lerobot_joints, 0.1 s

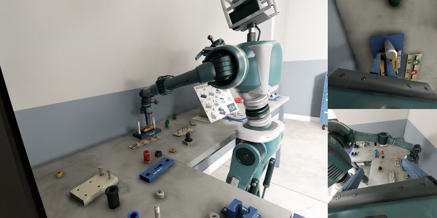R joints 57 36 -12 117 -65 91 -24, 358 -106 466, -5 90 -44, 99 11 11, 110. L joints 75 13 -89 32 -95 77 -88, 628 198 64, 0 0 -100, -95 31 0, 12. Torso joints 497. Base. Camera -344 925 461, 72 -65 -24, -69 -72 -8
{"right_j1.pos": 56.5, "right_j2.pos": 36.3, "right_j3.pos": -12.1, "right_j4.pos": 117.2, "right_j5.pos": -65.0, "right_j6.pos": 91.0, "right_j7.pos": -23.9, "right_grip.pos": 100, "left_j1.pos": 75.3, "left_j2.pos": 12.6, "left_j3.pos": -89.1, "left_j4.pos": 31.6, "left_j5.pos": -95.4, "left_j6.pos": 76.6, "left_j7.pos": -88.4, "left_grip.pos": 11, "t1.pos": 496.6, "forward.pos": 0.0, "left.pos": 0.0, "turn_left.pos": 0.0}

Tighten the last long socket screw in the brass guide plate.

{"right_j1.pos": 56.6, "right_j2.pos": 36.3, "right_j3.pos": -12.1, "right_j4.pos": 117.2, "right_j5.pos": -65.1, "right_j6.pos": 91.0, "right_j7.pos": -23.9, "right_grip.pos": 100, "left_j1.pos": 75.4, "left_j2.pos": 12.4, "left_j3.pos": -89.5, "left_j4.pos": 31.1, "left_j5.pos": -95.0, "left_j6.pos": 76.6, "left_j7.pos": -117.4, "left_grip.pos": 0, "t1.pos": 496.6, "forward.pos": -0.1, "left.pos": -0.1, "turn_left.pos": 0.0}
